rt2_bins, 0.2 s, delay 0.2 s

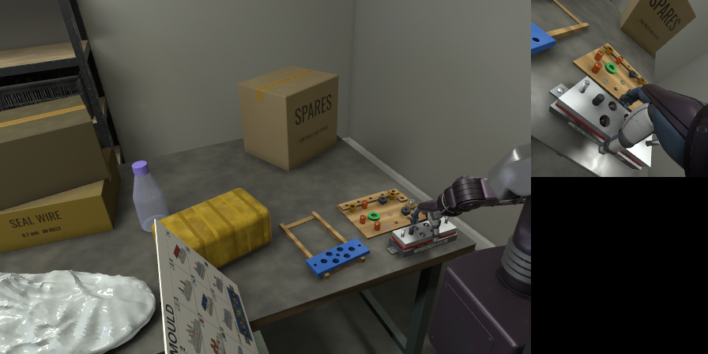R 466 -144 42, -1 1 -100, 99 14 -1, 69, tips 13 -2 105, 20 80 106, 5 80 105, -8 35 54, -18 32 48. Base. Camera -256 405 741, 84 -14 -52, -20 -98 -7

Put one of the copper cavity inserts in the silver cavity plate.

0 131 126 143 128 128 130 42 128 130 128 128 127 128 128 127 128 128 127 129 128 129 129 128 128 128
